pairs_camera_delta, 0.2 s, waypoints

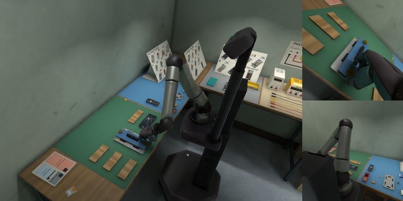R -36 268 1218, -5 79 61, -92 -27 28, 20, tips 15 22 125, 15 71 126, 7 44 74, -10 40 65, -21 39 59. Base. Camera 1012, 5 -78 -62

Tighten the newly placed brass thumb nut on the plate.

position x=+2 y=+0 z=+0 rotation rx=+2.1 ry=-39.4 rz=-30.7 grip=+1 thumb thumb_x=-1 thumb_y=-1 thumb_z=+0 index index_x=+0 index_y=+1 index_z=+0 middle middle_x=+0 middle_y=+0 middle_z=+0 ring ring_x=+0 ring_y=+0 ring_z=+1 little little_x=+0 little_y=+0 little_z=+0 | base forward=+0 left=-1 turn_left=+0.0
